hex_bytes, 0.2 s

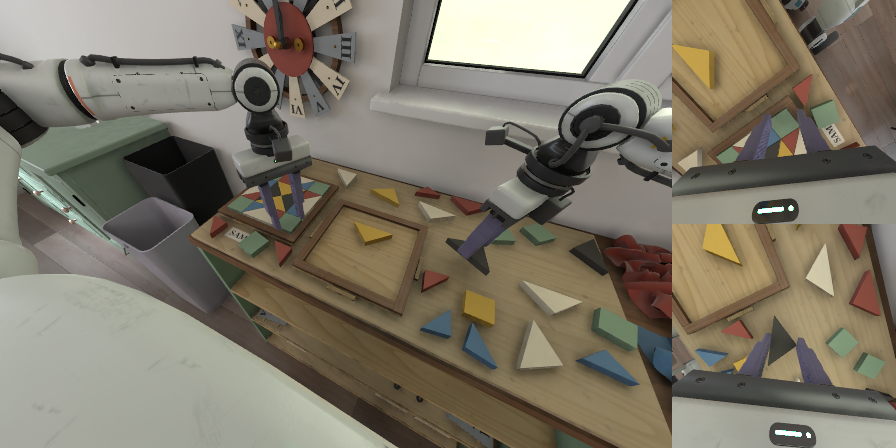R 279 351 279, -6 99 10, 86 0 51, 48. L -107 355 359, 3 100 -4, -81 0 -59, 48. Base. Head 27 46. Camera 424, 0 72 69, 100 0 0

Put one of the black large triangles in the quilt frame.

9766468307BE7FAA5FAA46769D17ED7E3836992A09800800800800800
